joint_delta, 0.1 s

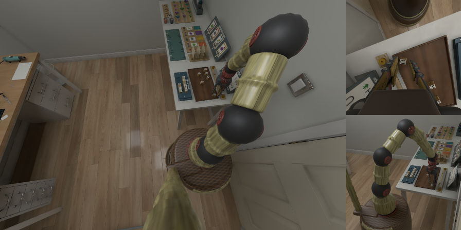R joints 35 14 34 99 0 32 168, 447 -295 61, 0 0 -100, 40 91 0, 34. Torso joints 203. Base. Camera 31 174 869, 36 -9 -93, -25 -97 0

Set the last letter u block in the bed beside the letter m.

R500508485510500497500500 B500500500
